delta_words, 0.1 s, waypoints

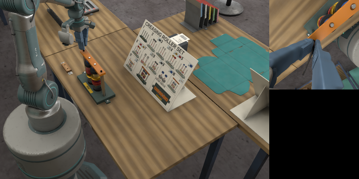R -268 896 1186, 3 100 -3, -44 -1 -90, 4. Base. Camera 1111, 0 71 70, 100 0 0

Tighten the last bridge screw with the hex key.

R right 1 near 2 ccw 28 tipleft 1 close 4 B500501500
